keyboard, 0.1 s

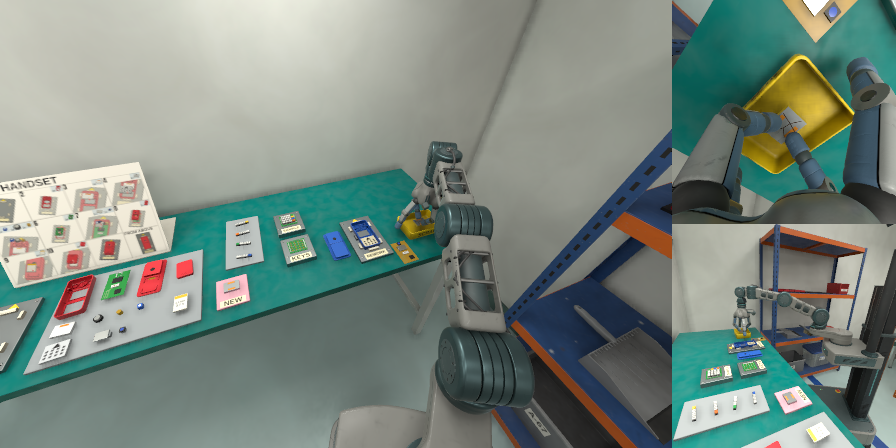R 314 605 696, 1 100 3, -35 -3 93, 13, tips 0 -17 156, 98 0 156, 0 16 155, -97 0 156. Camera 649, 0 67 74, 100 0 0

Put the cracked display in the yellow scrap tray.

> f5 s1 x13
